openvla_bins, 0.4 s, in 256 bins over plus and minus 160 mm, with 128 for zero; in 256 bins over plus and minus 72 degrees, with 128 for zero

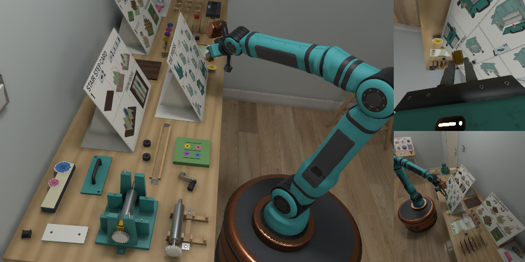R 60 -319 1586, -42 4 91, -87 28 -41, 22. Camera 1783, 9 -74 -66

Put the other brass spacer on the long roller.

107 168 65 130 117 119 1
